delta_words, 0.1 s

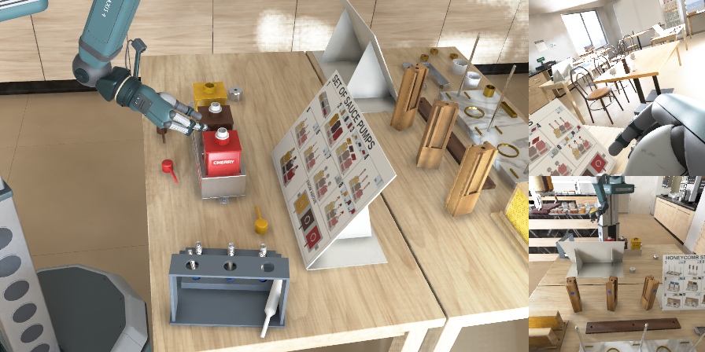R -93 640 934, 82 49 31, 36 0 -93, 13, tips 16 27 124, 16 67 125, 6 44 74. Base. Camera 1723, 4 64 77, 100 -7 0

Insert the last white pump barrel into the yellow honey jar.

R left 1 up 5 near 9 cw 1 open 3t499498501i499502500m500500500 B500500500
